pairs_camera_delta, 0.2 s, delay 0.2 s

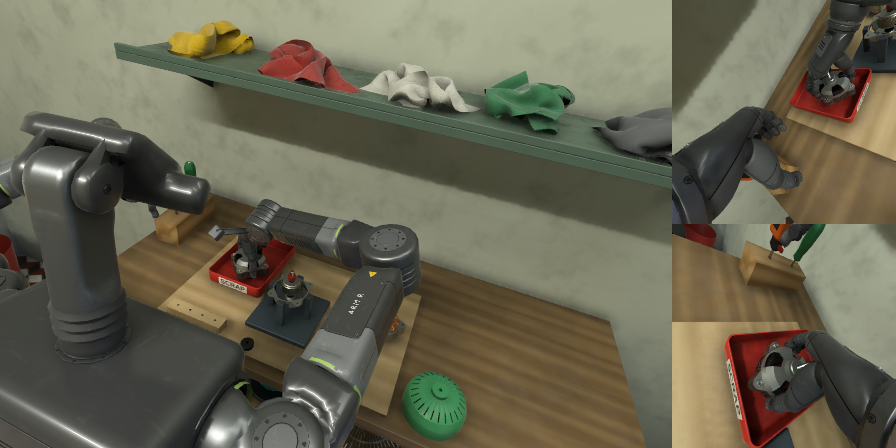R -223 98 987, -11 82 56, -40 -55 73, 73, tips 15 3 125, 24 91 126, 6 91 126, -10 43 56, -22 42 51. L -404 -37 953, -11 82 56, -83 24 -51, 69, tips 15 -4 124, 21 -89 125, 4 -89 125, -13 -89 122, -27 -91 108. Base. Camera 711, 11 -82 -56

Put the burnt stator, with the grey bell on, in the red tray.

R: position x=-1 y=+7 z=+4 rotation rx=+0.2 ry=+0.0 rz=+0.1 grip=+6 thumb thumb_x=+0 thumb_y=-3 thumb_z=+0 index index_x=+0 index_y=+3 index_z=+0 middle middle_x=+0 middle_y=+3 middle_z=+0 ring ring_x=+0 ring_y=+0 ring_z=+0 little little_x=+0 little_y=+0 little_z=+0 | L: position x=+0 y=+0 z=-1 rotation rx=+0.1 ry=+0.0 rz=+0.0 grip=+1 thumb thumb_x=+0 thumb_y=+0 thumb_z=+0 index index_x=+0 index_y=+0 index_z=+0 middle middle_x=+0 middle_y=+0 middle_z=+0 ring ring_x=+0 ring_y=+0 ring_z=+0 little little_x=+0 little_y=-1 little_z=+0 | base forward=+0 left=+0 turn_left=+0.0
